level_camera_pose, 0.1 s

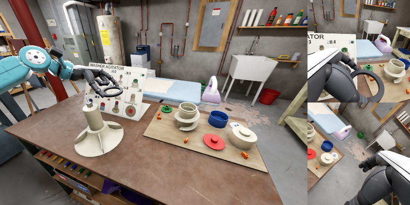R 439 22 68, 0 100 0, 31 0 95, 96, tips 15 -12 123, 21 106 124, 4 106 125. L -174 196 419, 71 67 -22, -30 0 -96, 55, tips 16 2 124, 15 -91 125, 6 -45 63. Base. Head 18 32. Camera 443, 0 53 85, 100 0 0
R610506267500600500531500595096t500500500i500500500m500500500 L456549355571567478470500404055t500500500i500500500m500500500 B500500500 E500500

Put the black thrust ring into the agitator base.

L443544352565567464451500413039t500491501i501508501
